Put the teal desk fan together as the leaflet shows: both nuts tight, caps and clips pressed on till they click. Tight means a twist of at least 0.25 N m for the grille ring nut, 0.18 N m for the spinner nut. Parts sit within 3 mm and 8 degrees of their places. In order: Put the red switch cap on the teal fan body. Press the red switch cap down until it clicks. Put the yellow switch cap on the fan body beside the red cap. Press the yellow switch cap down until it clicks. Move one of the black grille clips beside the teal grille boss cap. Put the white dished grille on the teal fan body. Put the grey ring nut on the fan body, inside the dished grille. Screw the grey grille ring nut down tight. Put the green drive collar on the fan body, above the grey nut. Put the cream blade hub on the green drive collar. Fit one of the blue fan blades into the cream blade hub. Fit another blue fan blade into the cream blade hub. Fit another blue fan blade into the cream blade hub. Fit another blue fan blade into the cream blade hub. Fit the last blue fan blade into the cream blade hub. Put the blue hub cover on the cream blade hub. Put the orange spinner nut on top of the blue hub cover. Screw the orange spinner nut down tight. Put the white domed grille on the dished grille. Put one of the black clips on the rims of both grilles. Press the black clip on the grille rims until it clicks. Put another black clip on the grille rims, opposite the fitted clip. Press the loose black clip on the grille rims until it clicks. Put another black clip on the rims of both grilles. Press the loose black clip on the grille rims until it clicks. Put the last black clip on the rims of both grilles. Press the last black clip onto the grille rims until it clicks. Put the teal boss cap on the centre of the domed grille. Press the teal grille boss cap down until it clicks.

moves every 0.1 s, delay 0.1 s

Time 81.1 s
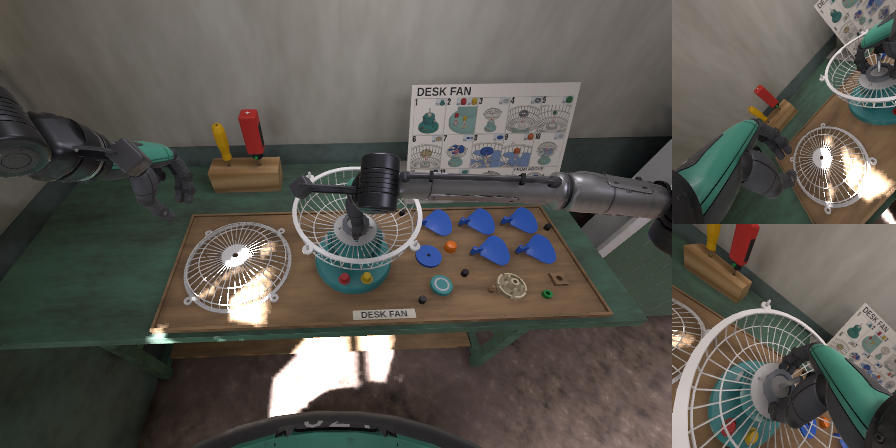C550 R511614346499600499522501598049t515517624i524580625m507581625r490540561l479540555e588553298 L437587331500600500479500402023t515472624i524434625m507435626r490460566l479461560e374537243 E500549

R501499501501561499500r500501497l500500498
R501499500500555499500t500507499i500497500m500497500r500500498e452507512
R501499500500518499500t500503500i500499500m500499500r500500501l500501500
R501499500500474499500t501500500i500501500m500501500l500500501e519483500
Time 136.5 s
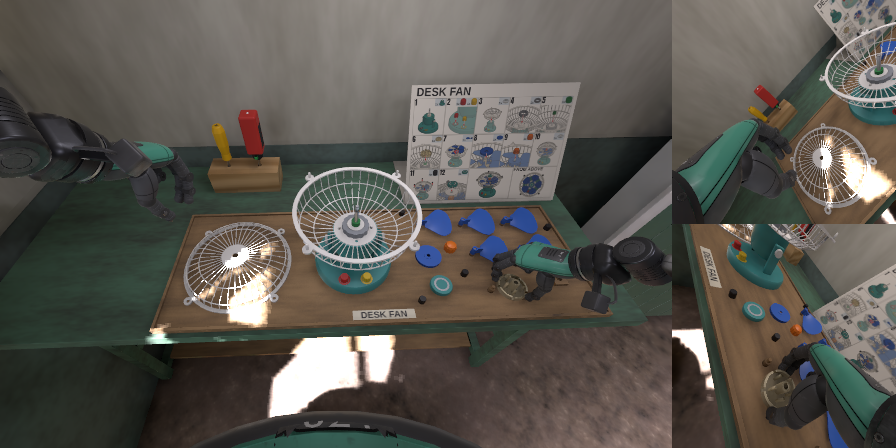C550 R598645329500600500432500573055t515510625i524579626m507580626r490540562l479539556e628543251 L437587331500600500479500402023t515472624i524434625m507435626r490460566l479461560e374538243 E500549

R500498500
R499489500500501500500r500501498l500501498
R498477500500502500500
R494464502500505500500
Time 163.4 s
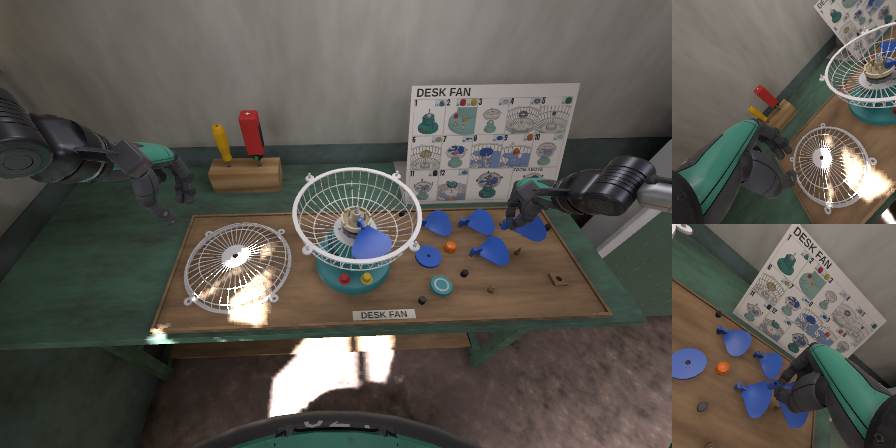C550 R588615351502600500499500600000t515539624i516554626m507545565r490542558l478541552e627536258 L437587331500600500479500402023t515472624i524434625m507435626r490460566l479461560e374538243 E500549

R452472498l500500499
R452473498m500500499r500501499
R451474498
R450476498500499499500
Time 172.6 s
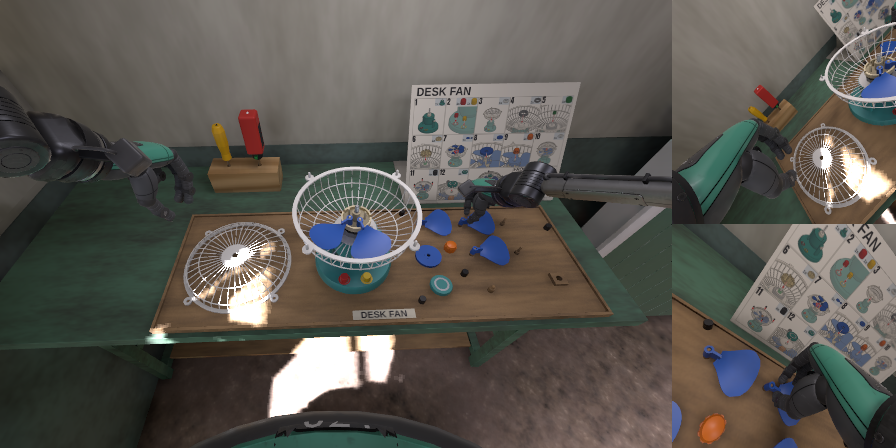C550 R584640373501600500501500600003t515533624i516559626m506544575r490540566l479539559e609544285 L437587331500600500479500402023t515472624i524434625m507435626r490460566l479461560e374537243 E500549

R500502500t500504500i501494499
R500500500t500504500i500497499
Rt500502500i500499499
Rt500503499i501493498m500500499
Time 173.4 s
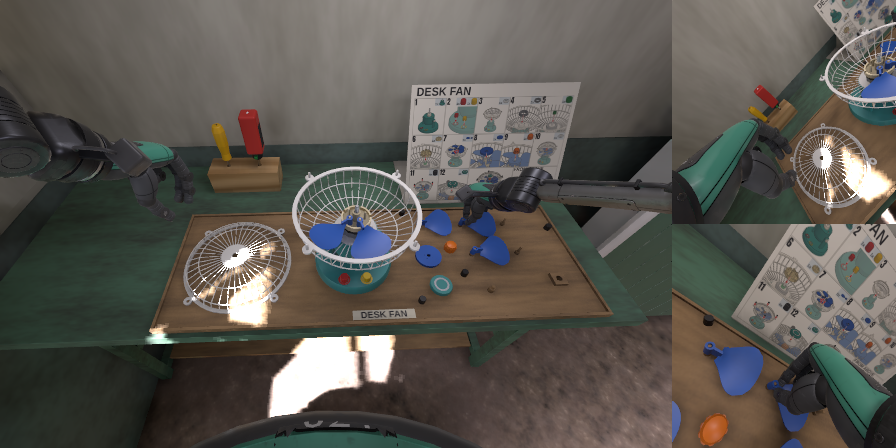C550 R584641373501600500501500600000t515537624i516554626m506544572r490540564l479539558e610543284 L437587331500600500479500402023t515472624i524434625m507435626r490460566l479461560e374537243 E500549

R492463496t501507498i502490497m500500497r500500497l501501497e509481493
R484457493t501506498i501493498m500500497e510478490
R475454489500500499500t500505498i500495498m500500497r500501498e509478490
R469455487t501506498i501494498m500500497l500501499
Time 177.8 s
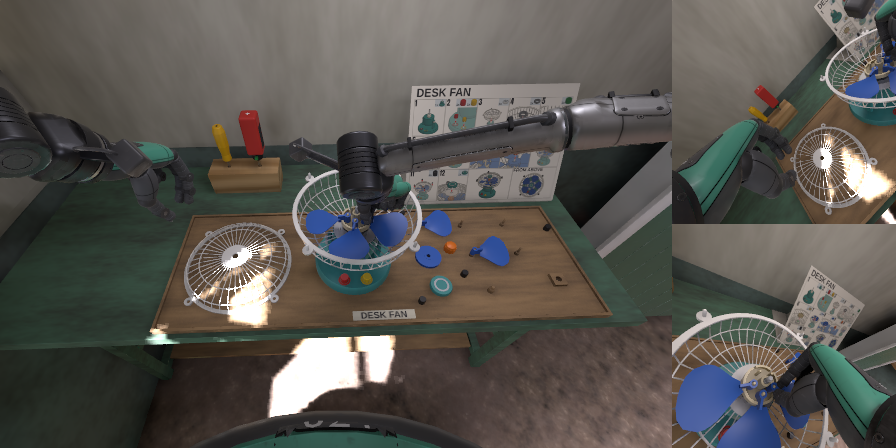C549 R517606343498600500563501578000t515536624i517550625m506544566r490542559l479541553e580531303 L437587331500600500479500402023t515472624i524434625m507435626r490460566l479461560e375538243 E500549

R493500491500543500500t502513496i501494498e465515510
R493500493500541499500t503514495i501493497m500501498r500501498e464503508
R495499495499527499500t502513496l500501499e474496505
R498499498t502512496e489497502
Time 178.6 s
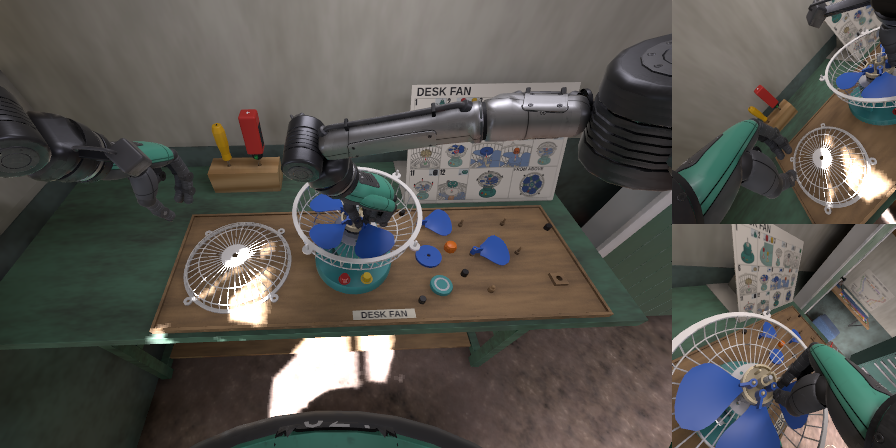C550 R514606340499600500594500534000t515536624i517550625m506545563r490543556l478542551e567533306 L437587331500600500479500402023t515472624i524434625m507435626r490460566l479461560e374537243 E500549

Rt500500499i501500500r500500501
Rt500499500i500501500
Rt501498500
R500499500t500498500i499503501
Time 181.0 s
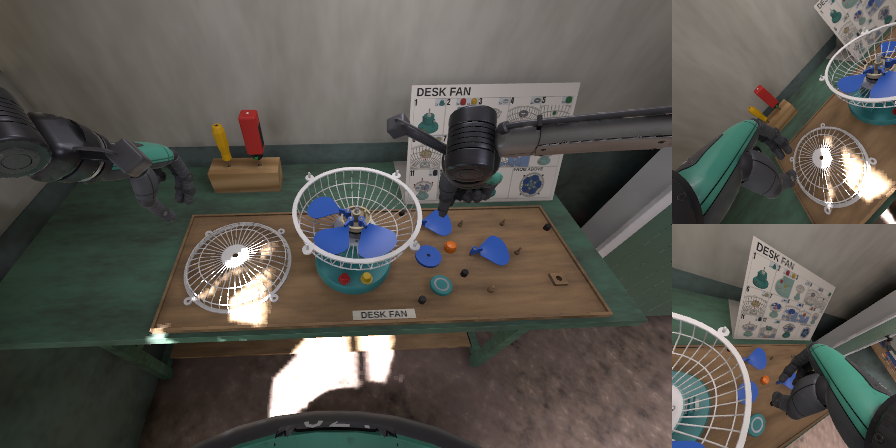C550 R557603345500600500556501583007t515531624i516562625m506543574r490540566l479539560e611524282 L437587331500600500479500402023t515472624i524434625m507435626r490460566l479461560e374537243 E500549

R542538508500477500500e529525465 Le500500499
R539543508500478500500e523529468
R537545508501478500500e517526473
R534545508501478500500e511521480
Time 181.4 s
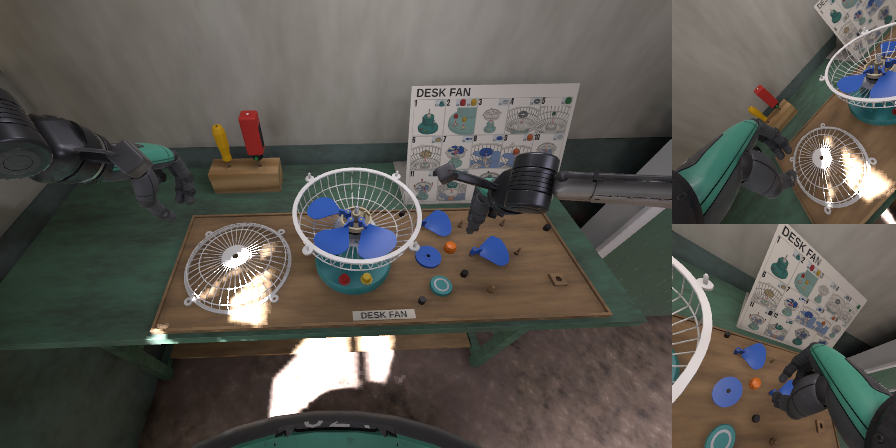C549 R573620348500600499527501596007t515531624i516562625m506543574r490540566l479539560e621535270 L437587331500600500479500402023t515472624i524434625m507435626r490460566l479461560e374538243 E500549

R531544507501479500500e507518486
R526535507501483500500
R520525506501487501500
R511513503
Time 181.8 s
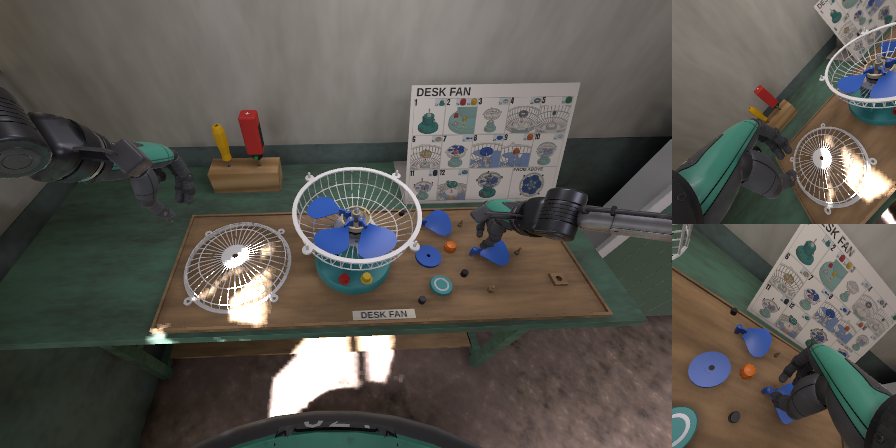C550 R584634351500600500501500600007t515531624i516562625m506543574r490540566l479539560e623539266 L437587331500600500479500402023t515472624i524434625m507435626r490460566l479461560e374538243 E500549

R504505500500498500500
hold
hold
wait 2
R499507501
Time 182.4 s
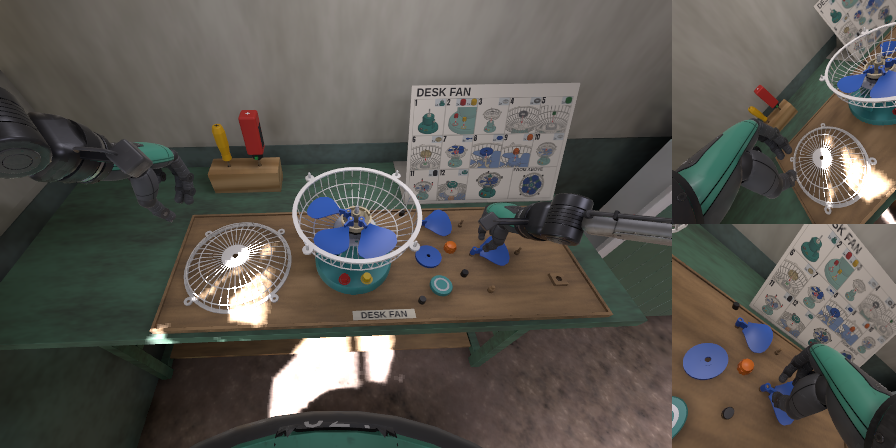C550 R585635351500600500500500600007t515531624i516562625m506543574r490540566l479539560e623540267 L437587331500600500479500402023t515472624i524434625m507435626r490460566l479461560e374538243 E500549

R499514501500501501500t500503500i500497500
R499517501t500505500i500495500
R499515501i500495500
R499509500t500505500i501495500
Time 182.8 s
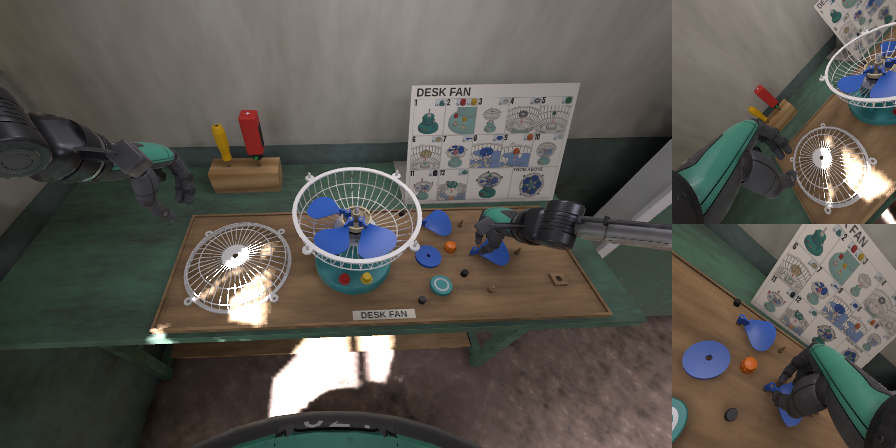C550 R585640351500600500501500600002t515534624i516559626m506543574r490540566l479539560e621542269 L437587331500600500479500402023t515472624i524434625m507435626r490460566l479461560e374538243 E500549

Rt500504500i501495500
Rt500499500i501494500
Rt500502499i500497499
Rt501506498i501494497m500500499r500500499l500500498
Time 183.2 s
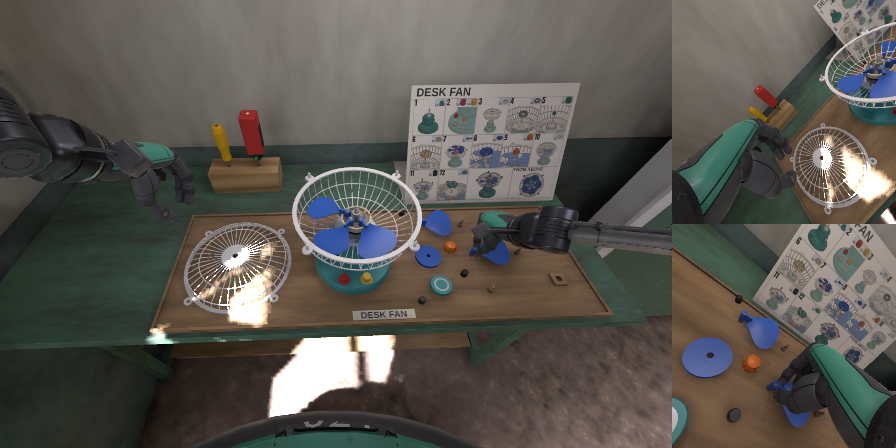C549 R584642351500600500501500600000t515536625i516555627m506543574r490540566l479539560e621543269 L437587331500600500479500402023t515472624i524434625m507435626r490460566l479461560e374538243 E500549

Rm500500497r500500497l500500497
R500498500t501508499i501494498
R500489500i501494498m500500497r500500497l501500497
R498477500i501493498m500500497r500500497
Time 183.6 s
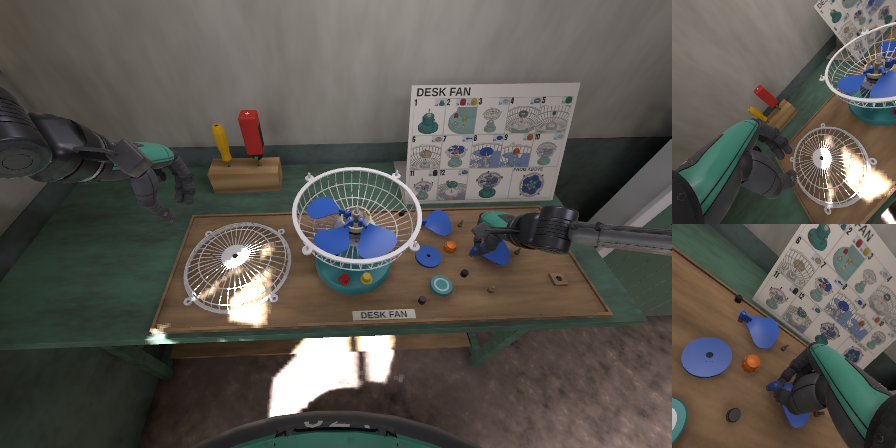C550 R585641351500600500501500600000t515538624i516554626m506543571r490540563l479539557e621542269 L437587331500600500479500402023t515472624i524434625m507435626r490460566l479461560e374538243 E500549

R492465500500498499500m500500497l500501498
R485457499500497499500t501506498m500500497r500501498e505483492
R477454499499497499500l500501499
R470454499499497499500t501507497i501492497m500501498r500501499l500501499
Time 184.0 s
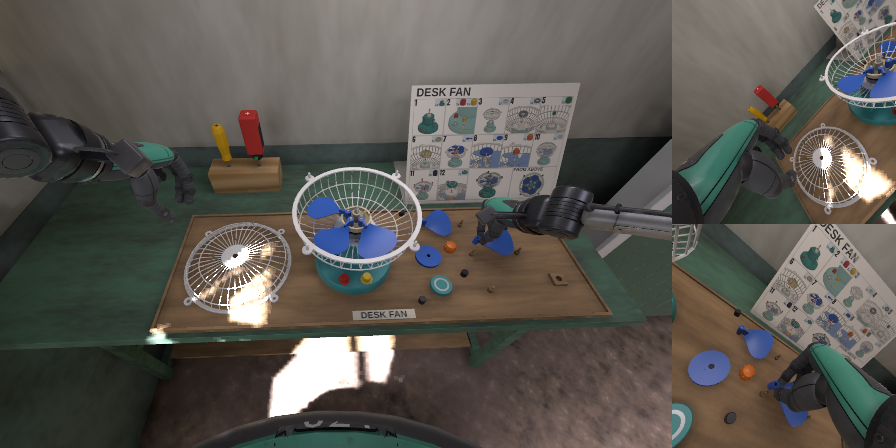C549 R580627351500600501498499600000t515538625i516554626m506544567r490541560l479540555e623536265 L437587331500600500479500402023t515472624i524434625m507435626r490460566l479461560e374538243 E500549

R465456499499496499500t501509497i501491497m500501498r500501498l500501498
R462458499500496499500t501510497i502490497m500501498
R460460499500497499500t501511496i502489496m500500497r500501498l500501498
R458462499500497499500t501509497i502490496m500500498r499501498l500501498e490486519
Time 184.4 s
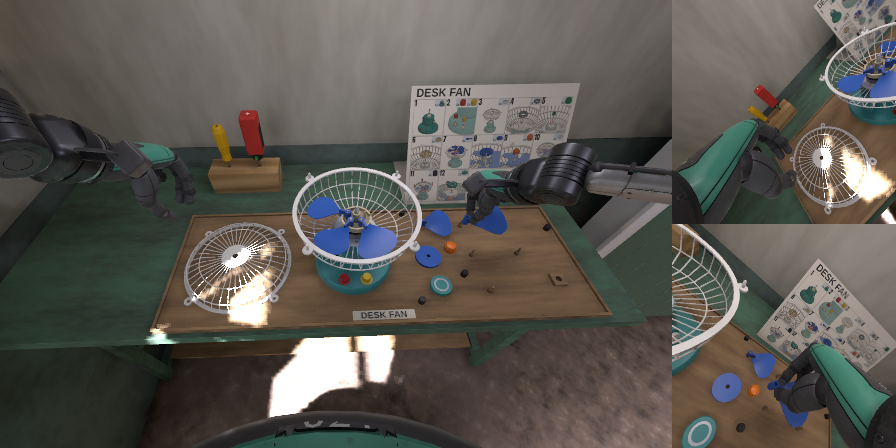C549 R566609350502600500493500600000t515539624i516554626m506545565r490542558l478541553e622532268 L437587331500600500479500402023t515472624i524434625m507435626r490460566l479461560e374538243 E500549

R455466499500496499500t502511497i502489496e486485522
R452470499500496499500t502512496i502488496r499501498e482483526
R449477498499497499500m500500499r500501499e479486529
R447482498500497499500t501508498i501491497e473488532
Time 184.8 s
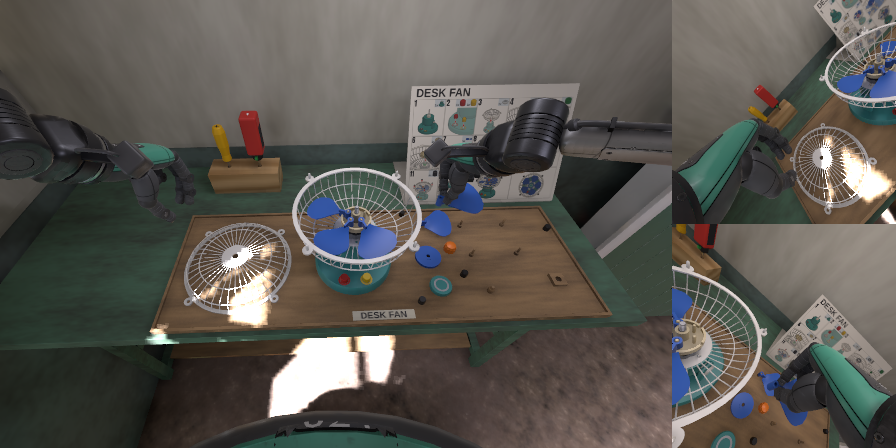C549 R547596350503600501488500599000t515539624i517553626m506545563r490543556l478542551e615526278 L437587331500600500479500402023t515472624i524434625m507435626r490460566l479461560e374538243 E500549

R445491498500496499500t501509497e469489533
R446499498500496500500t501510497i501489496
R454506498500497500500i501491496
R465512498500498500500t501506498i500494498m500500501
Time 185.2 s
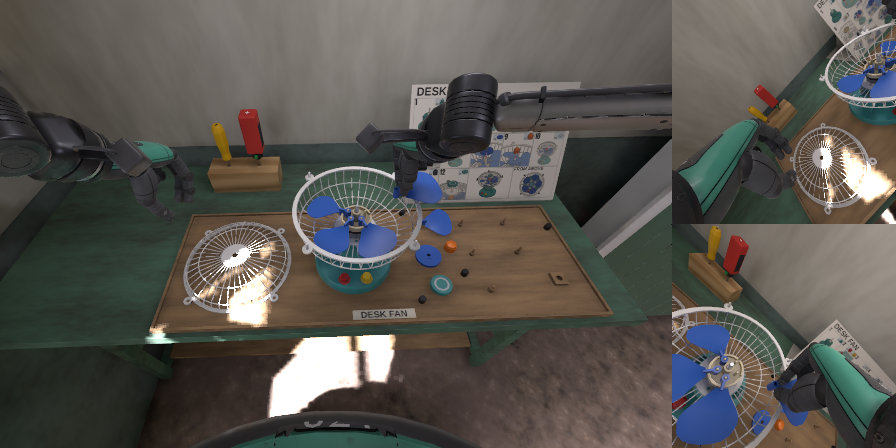C550 R526592349504600500483500599000t515539625i517553626m506545563r490543556l478542551e602523291 L437587331500600500479500402023t515472624i524434625m507435626r490460566l479461560e374538243 E500549

R480517498i501495498m500500502r500499501l501499501
R492518500m500500503r500499502l501499502
R499512500t502505498i501494498r500499502
Rr500500502
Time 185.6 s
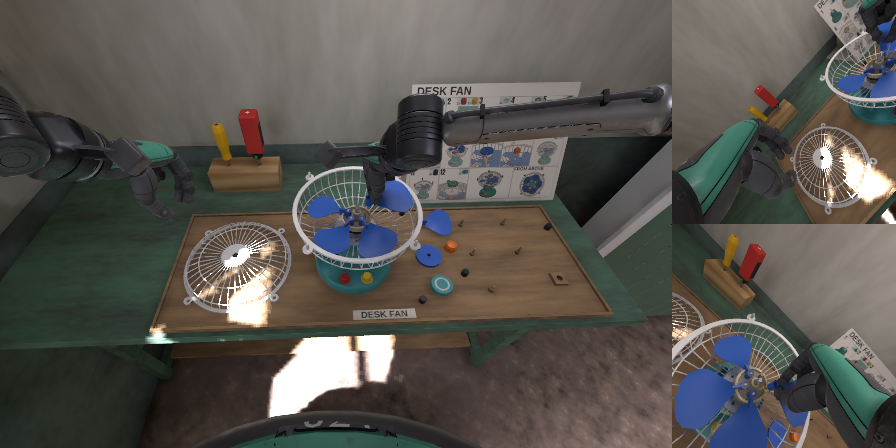C550 R518599348505600500482501598000t515539624i517554626m506545565r490542558l478541552e597526295 L437587331500600500479500402023t515472624i524434625m507435626r490460566l479461560e374538243 E500549

hold
hold
R500500500501499500500
R499502499505499501500
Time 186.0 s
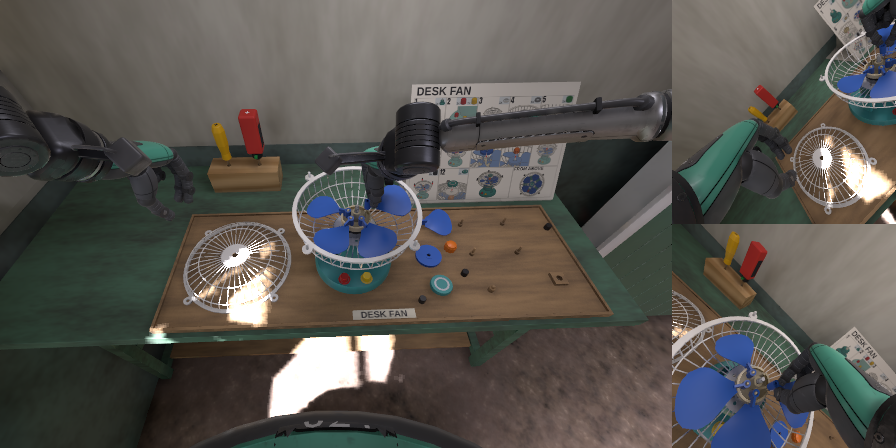C550 R518600348504600501482500598000t515539624i516554626m506545566r490542559l479541553e597526295 L437587331500600500479500402023t515472624i524434625m507435626r490460566l479461560e374538243 E500549

R498504497509498502500e504504497
R498505496510498502500e505503497
R499505498
R500506499
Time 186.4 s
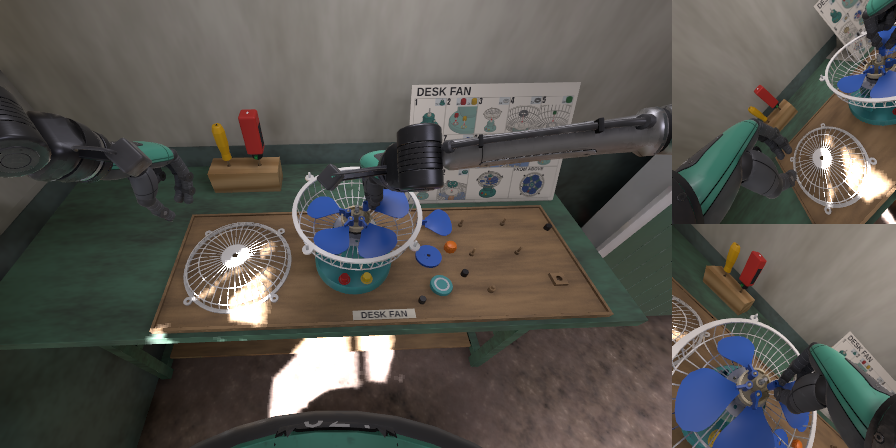C549 R517602348502599512480489597000t515539624i516554626m506545566r490542559l479541553e599528294 L437587331500600500479500402023t515472624i524434625m507435626r490460566l479461560e374538243 E500549

R499506500501500500500
R499506500
R500506500
R501506499
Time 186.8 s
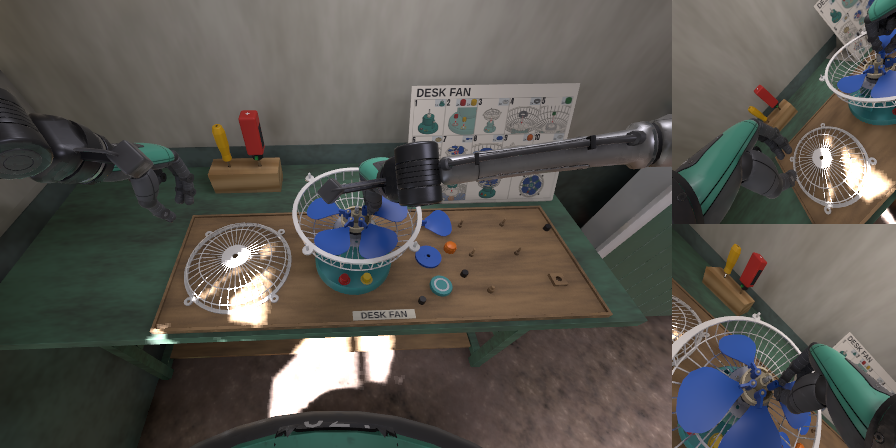C550 R517604348502599513480488597000t515539624i516554626m506545566r490542559l479541553e598530294 L437587331500600500479500402023t515472624i524434625m507435626r490460566l479461560e374538243 E500549

R500506500
R500505500
R500503500
hold
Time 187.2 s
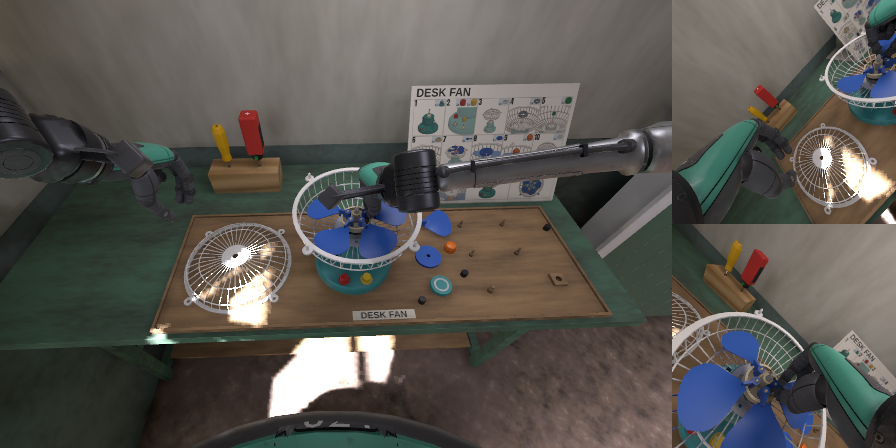C549 R517607348502599513480488597000t515539624i516554626m506545566r490542559l479541553e598531295 L437587331500600500479500402023t515472624i524434625m507435626r490460566l479461560e374538243 E500549

hold
hold
R500500496500516500500
R500500493500533501500e475505516
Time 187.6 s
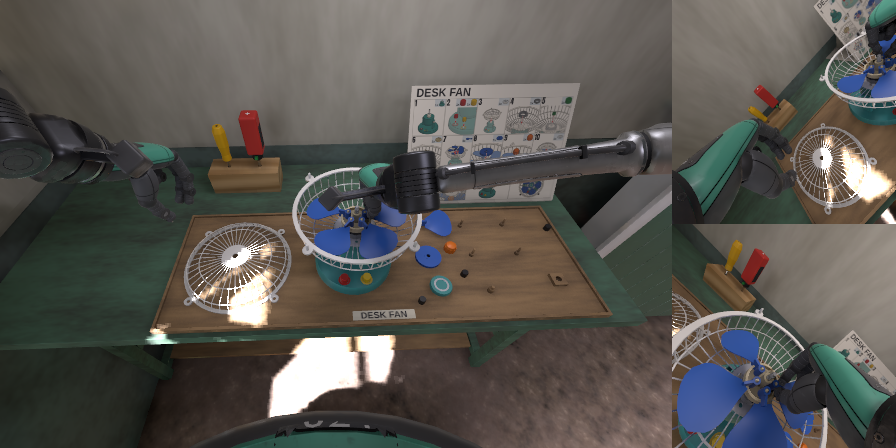C549 R518607348502599513481488597000t515539624i516554626m506545566r490542559l479541553e597532295 L437587331500600500479500402023t515472624i524434625m507435626r490460566l479461560e374538243 E500549

R498500491500541500500t500506498i501494498m500499501l500499501e463507521
R496499491500542500500t500507498i501493498e460510520
R495499491500542499500t501508498i502491497m500500499r500500499l500500499e457514518
R494499492500543499500t502510497i502490496m500501498r500501498e457516515
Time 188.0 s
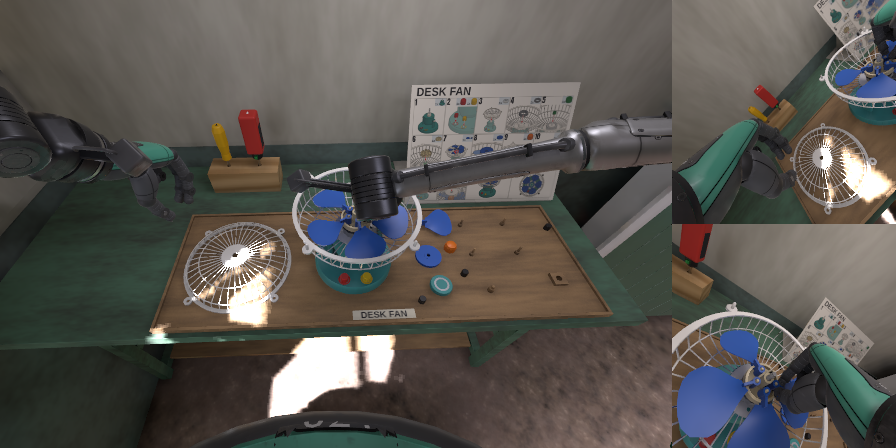C550 R517607344508599509536489592000t515539624i516554626m506544566r490542559l478540554e582535303 L437587331500600500479500402023t515472624i524434625m507435626r490460566l479461560e375538243 E500549

R493500492500543499500t502511497i502489496e453507513
R492500493500542500500t502512496i502488495m500501498r500501498l500501498e454496510
R491499495500542499500i501488496e455495507
R491499496500539499500t501511496e459494504
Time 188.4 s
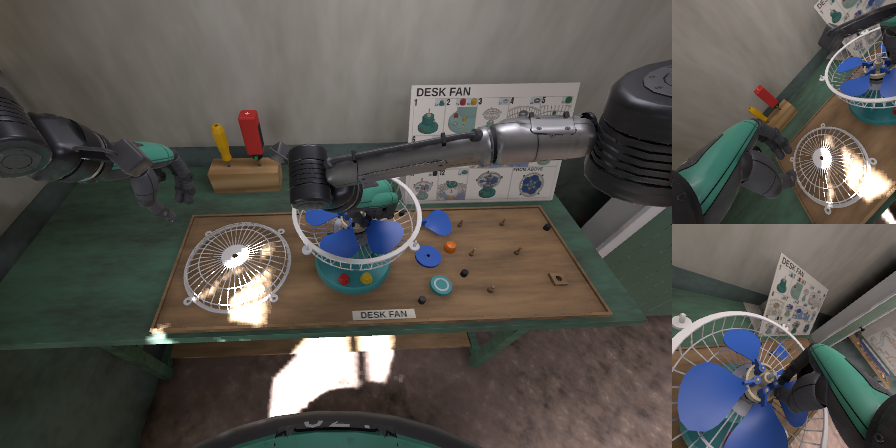C549 R515607341512599503582489557000t515540624i517554626m506545564r490543557l478541552e564536307 L437587331500600500479500402023t515472624i524434625m507435626r490460566l479461560e374538243 E500549

R494499498500526499500m500500499e472496502
Re489495500
R500500500500502500500
Rt501507498i501492497
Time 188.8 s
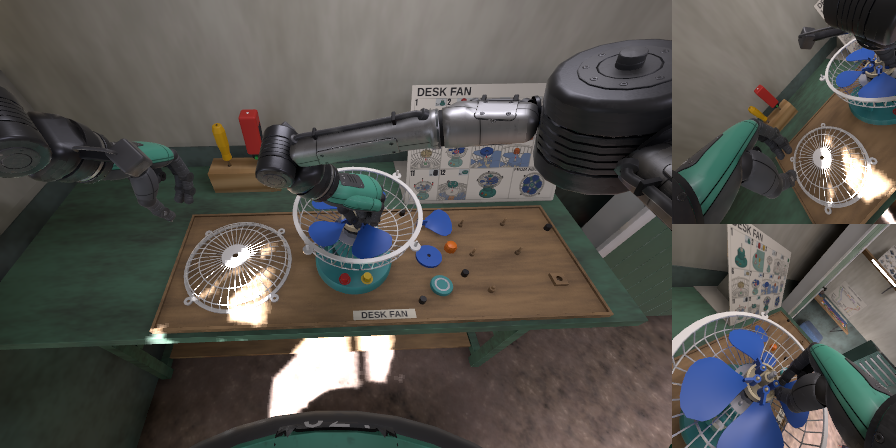C550 R513607340513599499595488529000t515540624i516554626m507545563r490543556l478542551e557535307 L437587331500600500479500402023t515472624i524434625m507435626r490460566l479461560e375537243 E500549

Rt501504499i501495498m500499501l501500501
Rm500499502r500499502l501499502
R500499500t501504499i501496499r500499501
Rt500501500i500498500m500501500l499500500
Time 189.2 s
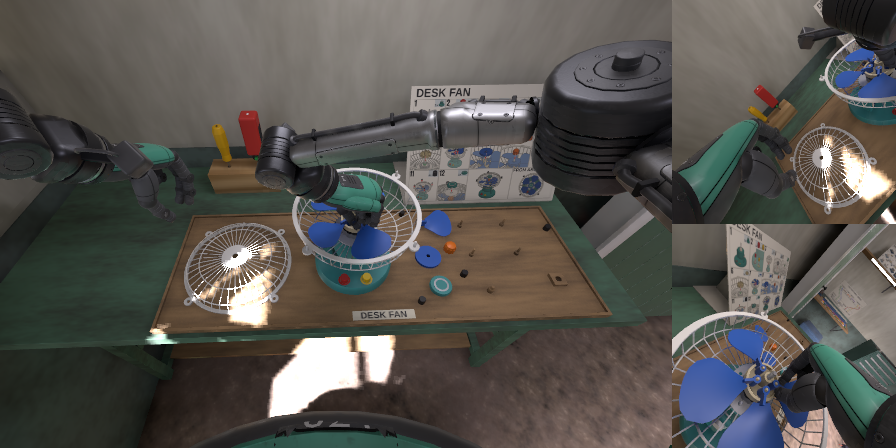C549 R513607340513599499595488529000t515539624i516554626m507544564r490543557l479541552e557535307 L437587331500600500479500402023t515472624i524434625m507435626r490460566l479461560e374538243 E500549

Rt500499500i499500500m500501499r500501499l500500499
Rt500499500i500501500m500501498
Rt500498500i500502500m500500499r500501499l500501499
Rt500498500i500503500
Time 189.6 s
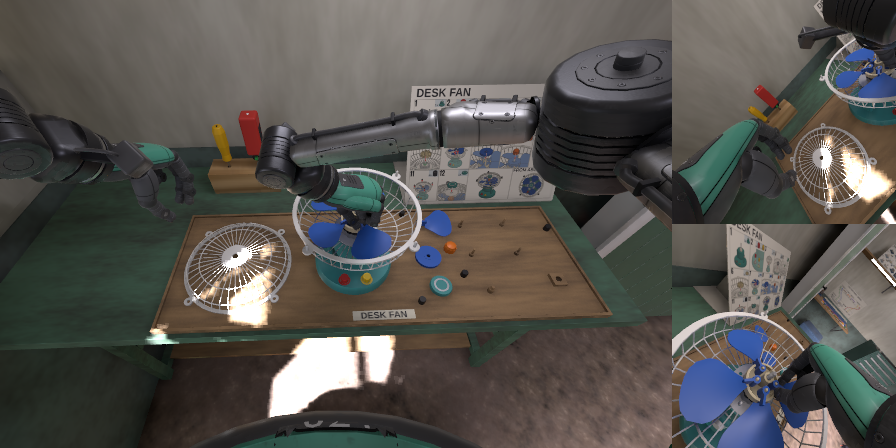C549 R513607340513599499595488529000t514538624i516555626m507546563r490543557l478541552e557535307 L437587331500600500479500402023t515472624i524434625m507435626r490460566l479461560e374538243 E500549

Rt500494500i499507499m500499501r500499501l500500501
Rt501493500m500500502r500498504
Rm500499504r500500504l501498503
Ri500501500m500499508r500500504l501498505
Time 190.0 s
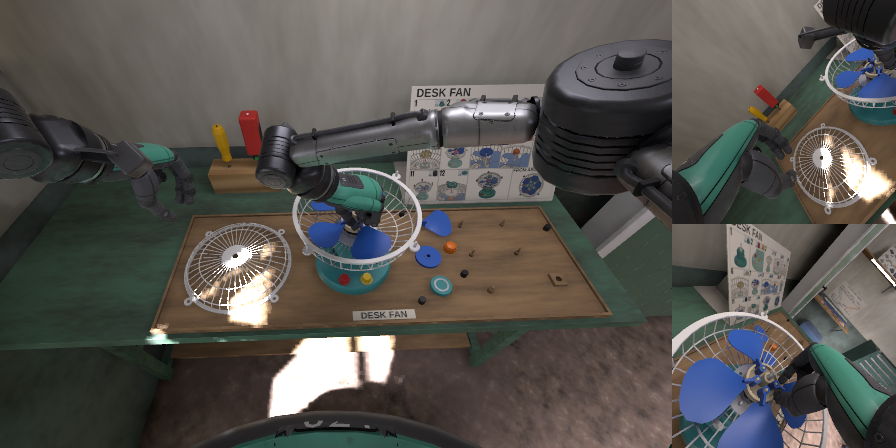C549 R513607340513599499595488529005t515533624i516561625m507545564r490542559l478541552e557535307 L437587331500600500479500402023t515472624i524434625m507435626r490460566l479461560e374538243 E500549

Ri500499500m500499505r500500504l500499503
Rr500499502l500500502
R500498500m500500502r499500502l500500502
R500490500r499500502e499489500
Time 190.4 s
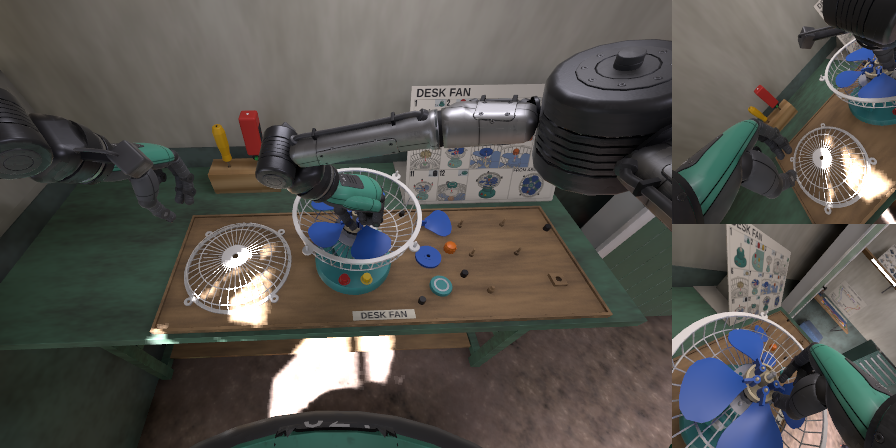C549 R513607340513599499595488529006t515531624i516561625m507544570r490542563l478540556e557535307 L437587331500600500479500402023t515472624i524434625m507435626r490460566l479461560e374538243 E500549

R501481500t500498500i500501500r500500502e502479499
R503477501500498501500t499500500m499500502l500500502e505479499
R508479503501494501500t500501500r500499501e514482498
R520481509502489502500m500500502l501500501e527477495
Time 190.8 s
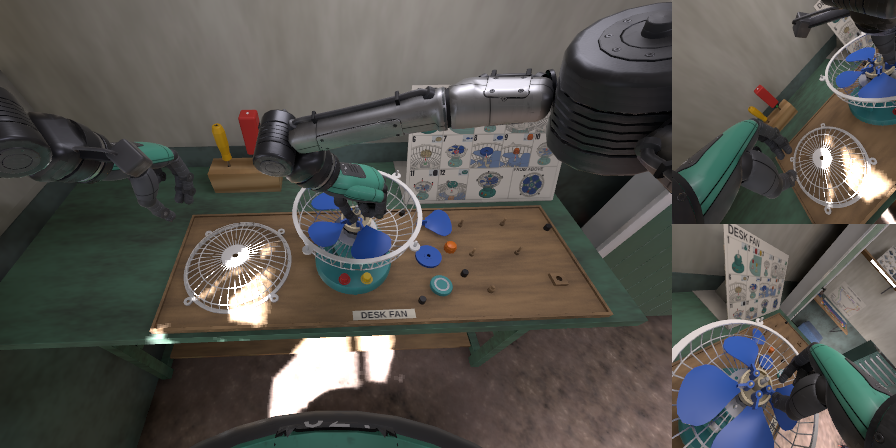C550 R513599340512599500594488531007t515530624i516562625m506544573r490542565l478539559e560527306 L437587331500600500479500402023t515472624i524434625m507435626r490460566l479461560e375538243 E500549

R533484515503483503500e538470491
R543488520503479504500r500499501e552472485
R547491522503477504500
R549499523503476505500
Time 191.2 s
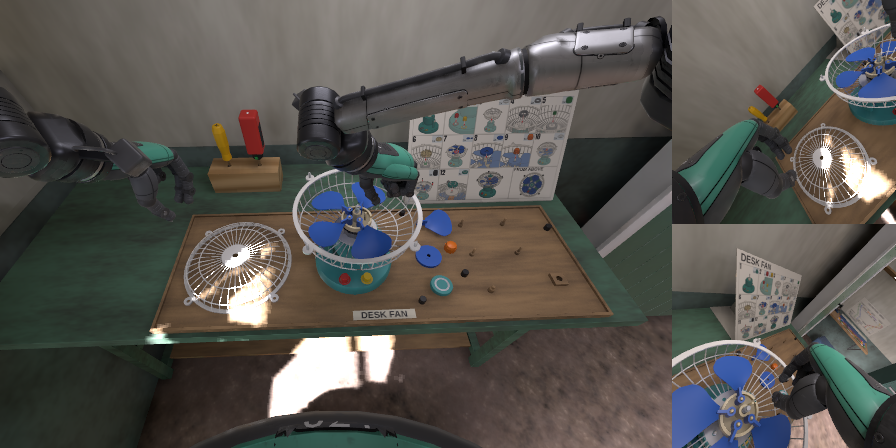C550 R527593347507600507584491553006t515531624i516562625m507544574r490540566l479539559e579517301 L437587331500600500479500402023t515472624i524434625m507435626r490460566l479461560e374538243 E500549

R548505526503476505500
R545515526503476506500
R541525526502475506500
R533535524501475506500
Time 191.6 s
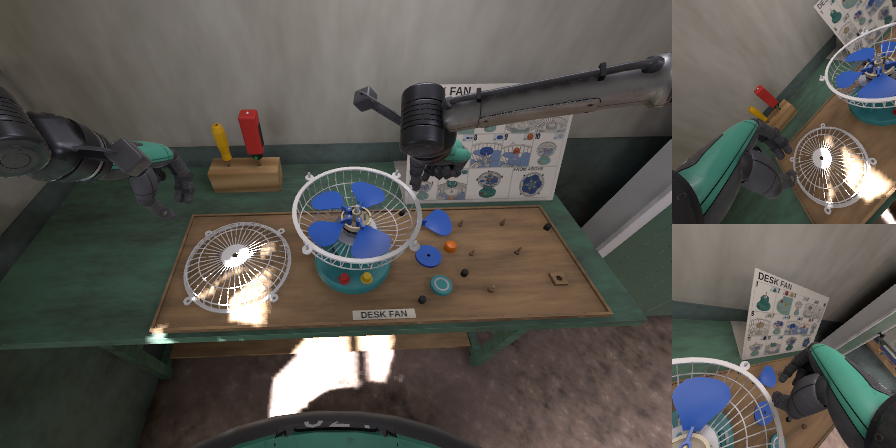C550 R545597358496599511562494578006t515531624i516562625m507544574r490540566l479539559e601520291 L437587331500600500479500402023t515472624i524434625m507435626r490460566l479461560e374538243 E500549

R526543522501476506500
R518548520501476507500e518532487
R513552517501476507500e511536493
R509552515500476507500e501529501
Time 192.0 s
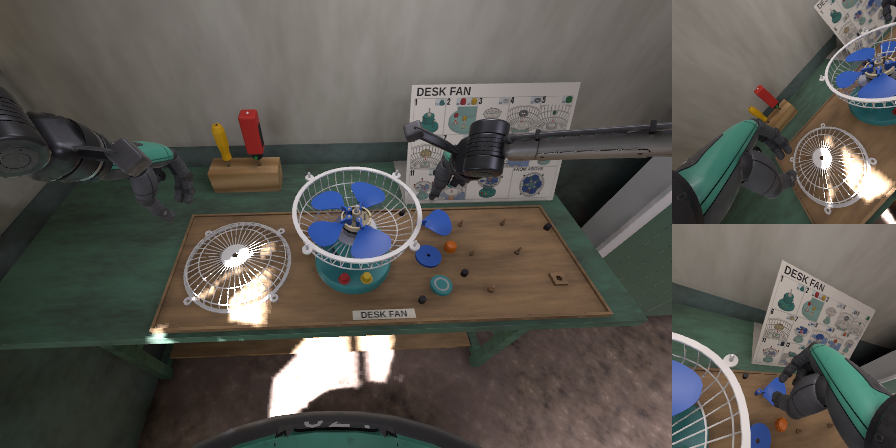C550 R554614367484598508532498595006t515532624i516562625m507544574r490540566l479539559e609532285 L437587331500600500479500402023t515472624i524434625m507435626r490460566l479461560e374538243 E500549

R506551513499477507500e494525506
R503540512499482506500e490521509
R503530509500487504500e491518507
R501516505
